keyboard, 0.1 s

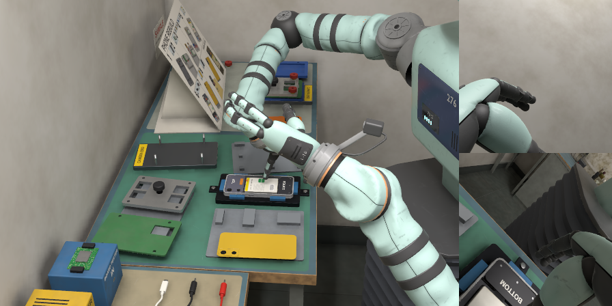R 102 822 1196, 0 100 0, 99 0 -10, 81, tips 13 -9 104, 16 86 105, 3 85 106. L 29 420 800, -37 -17 91, 83 39 40, 81, tips 13 10 103, 18 -89 104, 3 -89 105. Base. Camera 872, -2 53 85, 100 4 0

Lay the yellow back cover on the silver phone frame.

-
